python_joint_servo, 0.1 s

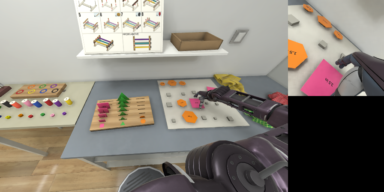R joints 98 108 -121 97 -121 34 -141, 322 -573 41, 1 -1 -100, 85 -52 1, 81, tips 13 -11 103, 20 89 104, 5 89 105, -8 33 56, -18 33 50. Torso joints 635. Base. Head -28 47. Camera 120 -41 556, 60 -32 -73, -47 -88 0
arm.servo_j([1.709, 1.890, -2.105, 1.700, -2.108, 0.601, -2.460])
arm.gripper.move(0.081)
arm.move_thumb(0.013, -0.011, 0.103)
arm.move_index(0.020, 0.089, 0.104)
arm.move_middle(0.005, 0.089, 0.105)
arm.move_ring(-0.008, 0.033, 0.056)
arm.move_little(-0.018, 0.033, 0.050)
torso.move(0.635)
base.move(0.000, 0.000, 0.000)
head.move(-0.489, 0.819)

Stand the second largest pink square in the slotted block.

arm.servo_j([1.708, 1.870, -2.161, 1.674, -2.139, 0.534, -2.422])
arm.move_thumb(0.012, -0.011, 0.103)
arm.move_middle(0.005, 0.090, 0.105)
arm.move_ring(-0.008, 0.034, 0.055)
arm.move_little(-0.018, 0.033, 0.049)
head.move(-0.491, 0.819)
